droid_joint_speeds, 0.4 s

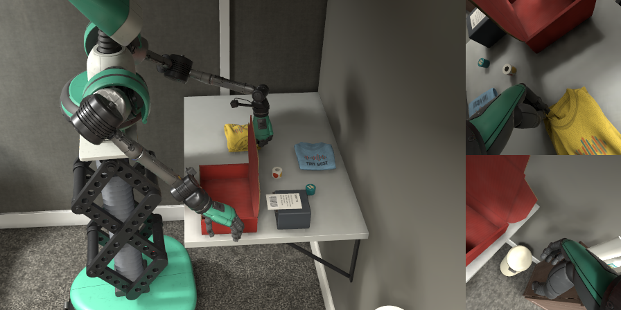R joints 22 123 -70 130 8 -11 98, 286 -458 159, 0 0 -100, 100 -10 0, 50, tips 15 14 125, 21 79 125, 4 79 125, -13 80 121, -28 82 109. L joints 51 17 -55 60 55 -80 -59, 520 131 39, 0 47 -88, 0 88 47, 0, tips 12 -51 121, 22 -49 125, 2 -50 127, -12 -47 122, -27 -49 109. Torso joints 342. Base. Camera 87 -1654 1381, 15 78 -61, 98 -19 0

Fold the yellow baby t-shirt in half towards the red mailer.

[0.00, 0.00, 0.00, 0.00, 0.00, 0.00, 0.00, 0.48, 0.000, 0.000, 0.000, 0.000, 0.000, 0.000, 0.000, 0.000, 0.000, 0.000, 0.000, 0.000, 0.000, 0.000, 0.000, 0.00, -0.02, 0.02, -0.02, 0.03, 0.01, -0.02, 0.81, -0.013, 0.136, 0.057, 0.010, -0.108, 0.033, -0.007, -0.088, 0.020, -0.002, -0.068, 0.001, -0.003, -0.066, 0.003, 0.000, 0.000, 0.000, 0.000]
